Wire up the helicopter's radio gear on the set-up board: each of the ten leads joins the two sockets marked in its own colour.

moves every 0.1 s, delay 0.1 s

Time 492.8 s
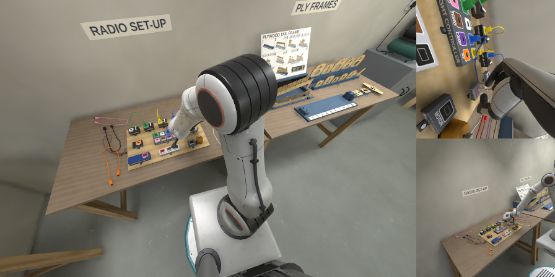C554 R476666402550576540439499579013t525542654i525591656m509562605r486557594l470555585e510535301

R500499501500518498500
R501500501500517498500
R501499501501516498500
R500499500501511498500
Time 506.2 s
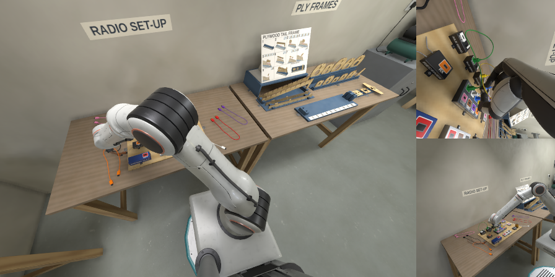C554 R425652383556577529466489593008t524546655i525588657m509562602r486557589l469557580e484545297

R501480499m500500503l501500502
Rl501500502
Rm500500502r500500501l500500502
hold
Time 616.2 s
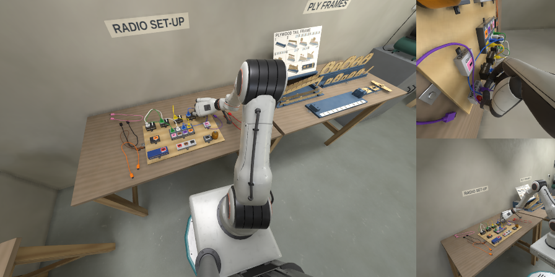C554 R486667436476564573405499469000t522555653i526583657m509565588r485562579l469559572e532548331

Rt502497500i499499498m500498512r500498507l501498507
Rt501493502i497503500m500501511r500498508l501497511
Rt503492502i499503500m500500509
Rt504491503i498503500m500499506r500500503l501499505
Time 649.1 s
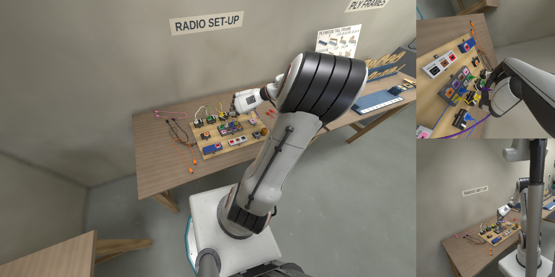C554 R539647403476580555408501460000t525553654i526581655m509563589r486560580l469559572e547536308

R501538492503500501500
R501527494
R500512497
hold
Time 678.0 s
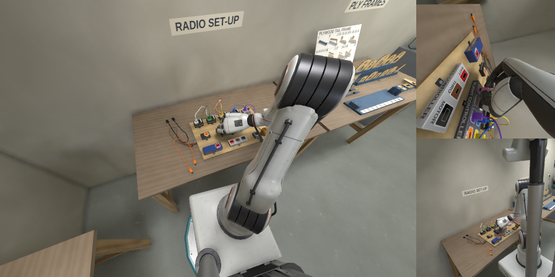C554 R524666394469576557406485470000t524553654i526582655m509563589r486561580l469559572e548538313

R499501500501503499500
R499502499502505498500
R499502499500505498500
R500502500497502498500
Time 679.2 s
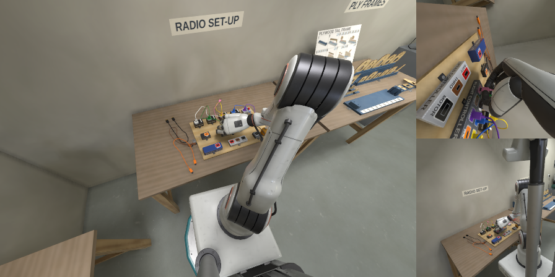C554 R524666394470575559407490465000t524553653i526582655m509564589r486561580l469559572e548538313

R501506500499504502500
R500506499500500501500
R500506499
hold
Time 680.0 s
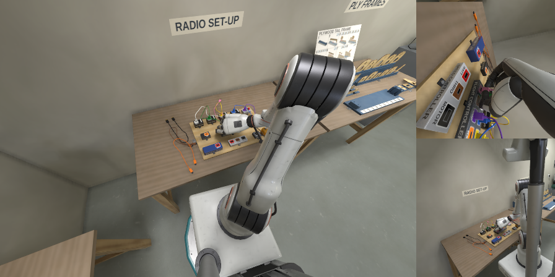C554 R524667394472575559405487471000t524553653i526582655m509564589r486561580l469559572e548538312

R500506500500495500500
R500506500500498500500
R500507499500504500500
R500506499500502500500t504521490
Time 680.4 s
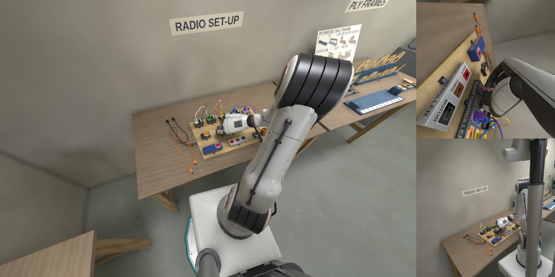C554 R524667394471576559405487471000t524554653i526582655m509564589r486561580l469559572e548538313

R500507499500497500500
hold
R500505500501500500500
hold
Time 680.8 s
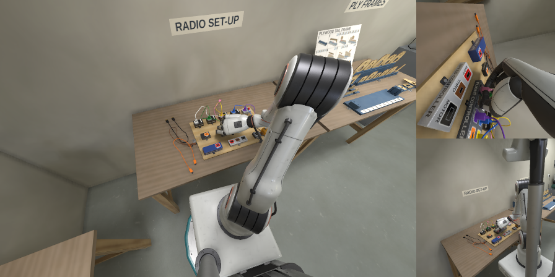C554 R524668394470575559406487468000t523554653i526582655m509564589r486561580l469559572e548539314

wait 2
Rt502511495i502489495
Rt500499500i500499500
Ri500501500
Rt501498500i500501500
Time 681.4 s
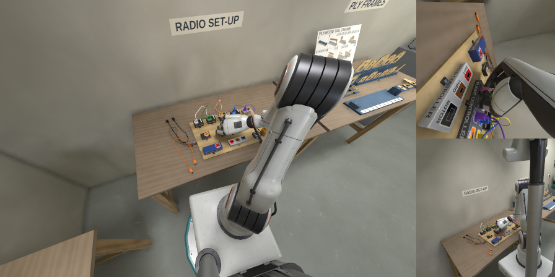C554 R524668394470575559406487469000t523553653i526583655m509564589r486561580l469559572e548539314

Rt501498500i500501500
hold
R500499500
R500496499t501498501
R500492498501500499500
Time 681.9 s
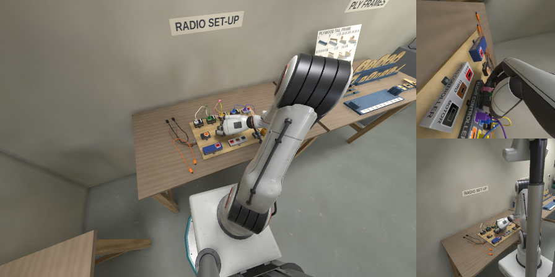C554 R524669394471575559406487469002t523551652i525585656m509564589r486561580l469559572e548539314

R499488498502499496500
R498488498504498494500
R498490498505497492500m500500501r500500501l500500501
R499493498504498493500t500499501m500499507r500498506l500499502
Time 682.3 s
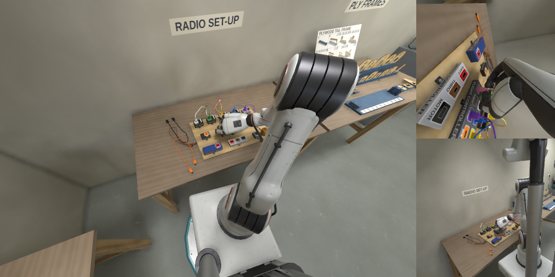C554 R524664394474575562406495467003t524550653i525585656m509564589r486561580l469559572e544535307

Rt501498501i500501500m500497510r500498505l501497507
Ri500501501m500498511r500498509l501498504
Rm499500508l501498507
Rt500499501r500499507l501499506
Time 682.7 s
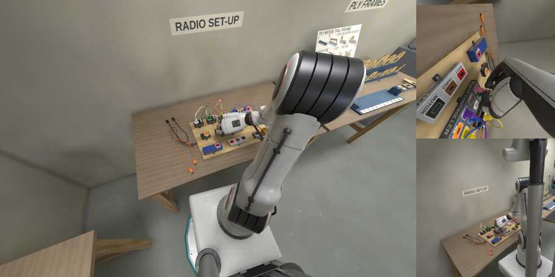C554 R524663393477574563406500465004t524548654i525586656m509561601r486558588l469557578e543534305

R500500500t500505501i500495500m500501504l501499506
R500501501
Ri500495500
R500501500t500503500i501495500
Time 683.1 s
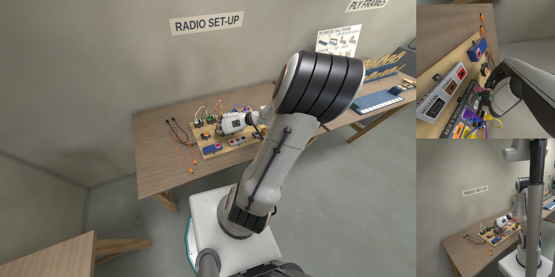C554 R524663394477574563406500465000t524553655i526582657m509562605r486557593l470555584e543535306

Rt500503500i501495500
R500500499t500499500i500498500
R500501499t501507495i501492495m500500498r500500499l500500498
R500502499t502516490i503484490m500499495r500500496l501500496
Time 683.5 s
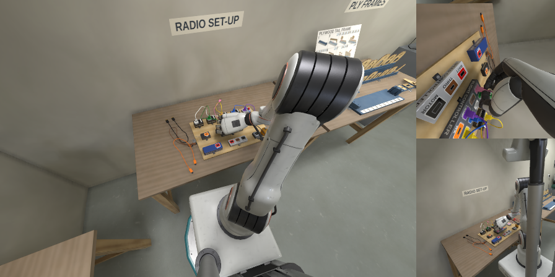C554 R524664394477574563406500465000t524553656i526580658m509562606r486557593l470555585e543535306

R500503498t504523486i505478486
R500505498m500500495r500500496l501501496
R500507499t504524487m500500495r500500496l501501496
R501509499i505477486r499500496
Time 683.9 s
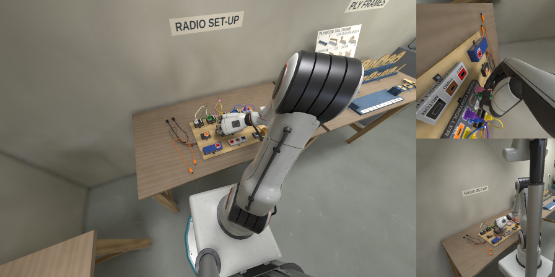C554 R523664394477574563406500466000t523553655i526580657m509562599r486557589l470556579e544535306

R501508498m500500496r499501496l500501497
Rm500500496r500501496l500501497
R501505498
R501501498m500500496r500501496l500501497
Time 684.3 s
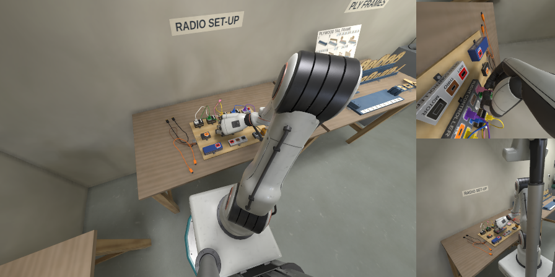C554 R524665394477574563406500466000t522554655i526580657m510562594r486558583l470557575e544535307

R501499498
Rm500501497r499502498l500501498
hold
Rt506521488i505477485m500502499r499502499l500501499
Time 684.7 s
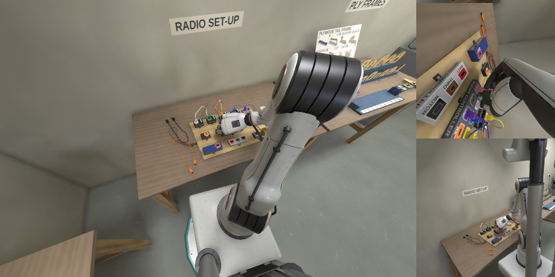C554 R523664394477574563406500465000t521557654i526579657m510562590r486559580l469558573e544535306

hold
R501500499t506517491i504480489m500501499r500502499
R501499499t505513493i503484491r500501499
R500499500t505509496i502488494
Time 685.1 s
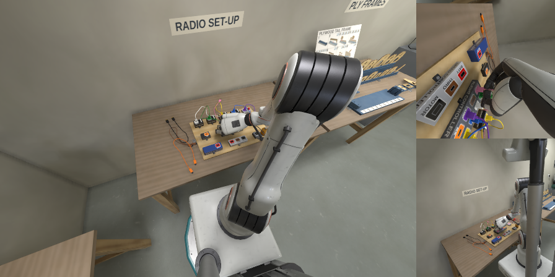C554 R523664394476574563406500465000t521557654i526579657m510564589r485561580l469560572e544535306

R500499500t504507496i502489494
R500500497t502505497i501494498
R500499497t502505498i501495499
Rt502504498i501496499
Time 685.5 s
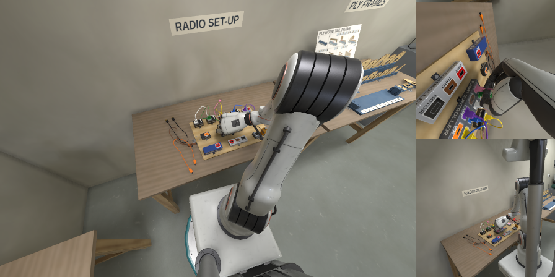C554 R523663394477574563406500465000t524557654i527575655m510564588r486561579l469560572e543535306

R501499498
Rt501505498
Rt501505498
Ri500496498
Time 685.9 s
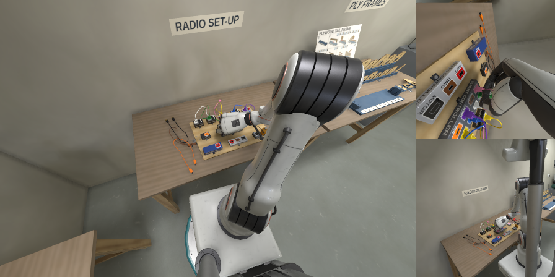C554 R523663394477574563406500465000t524556655i527575656m510564588r486561579l469560572e543534305

Rt501503498i500497498m500500502r500500501l501499502
R500499499t501498499i500503499m499499507r500500504l502497504
Rt501492501i499509500m499496510r500497510l502496507
R501498498t501490501i499511500m499499513r500496511l501498510
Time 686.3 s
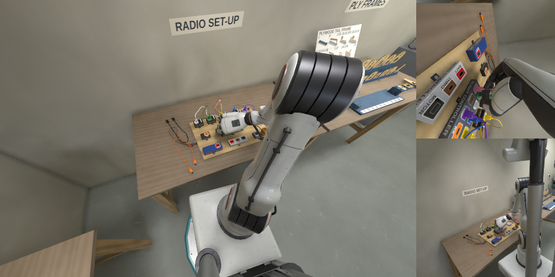C554 R523663394477574563406500466000t524555655i526577657m509563591r486561581l469558574e543534305

R502497495t501491500m500500509r500498508l500499508
R503495491t499496499i499503500m500502505r500499504
R505490485m500500503r500500502l500500502
R507483481
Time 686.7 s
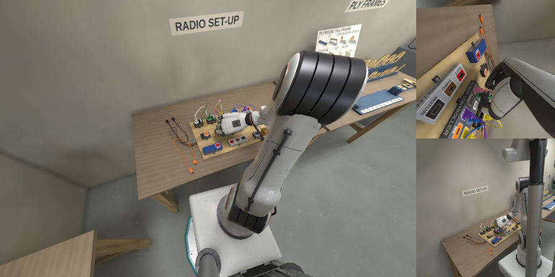C554 R524661391477574563406500465009t524545655i525588657m509562604r486557593l470555584e542533301

R506480483501499500500t500501500m500500501r500500501
R502482492502499499500
R500480499504500498500
R500474500506500497500
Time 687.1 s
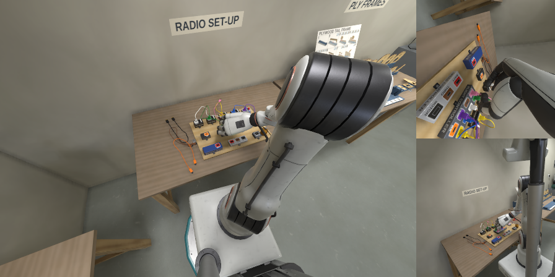C554 R526654386477573565406502465008t524546655i525588657m509561605r486557594l469555585e540531294

R502469500508500496500
R503467501508500496500
R504467502508500496500
R506468503509500496500
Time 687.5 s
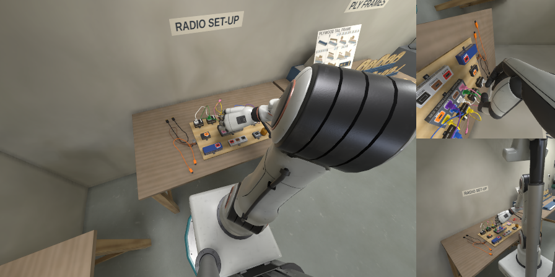C554 R527641387481567572407511466008t524546655i525588657m509561605r486557594l469555585e534528281

R506472504508500496500
R504478503506501497500
R503486502504501499500
hold
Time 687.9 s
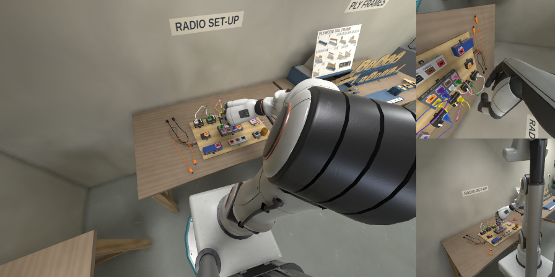C554 R529627389485558580407520468008t524546655i525588657m509561605r486557594l469555585e529528270

R501499500
hold
hold
B499496500
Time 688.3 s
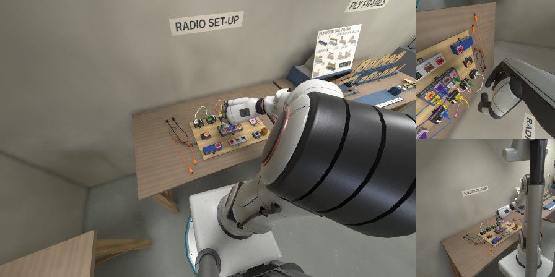C554 R530627389485558580407520469008t524546655i525588657m509561605r486557594l469555585e528528270

B498485500
B496470500
B494457500
B492449500
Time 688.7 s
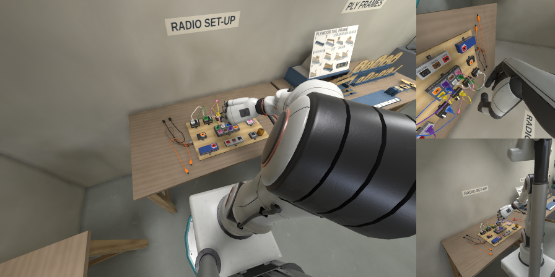C554 R530627389486558580407520469008t524546655i525588657m509561605r486557594l469555585e529528270

B491446500
B492448500
B493457500
B495468500
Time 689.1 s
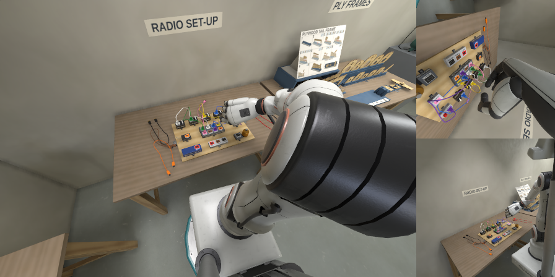C554 R530627389485558580407520469008t524546655i525588657m509561605r486557594l469555585e528528270

R497499500500500499500 B498482500
R497499500
hold
hold
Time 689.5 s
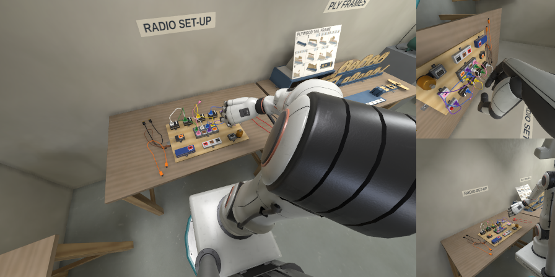C554 R529627389485558580407520468008t524546655i525588657m509561605r486557594l469555585e528528270

hold
hold
R492497511
R482495523499501500500
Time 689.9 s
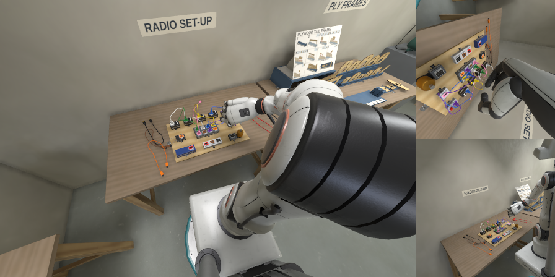C554 R528626391486558580407521469008t524546655i525588657m509561605r486557594l469555585e529528271

R472492534495505502500
R466489541491509503500
R465488543489511504500
R466489542488512505500
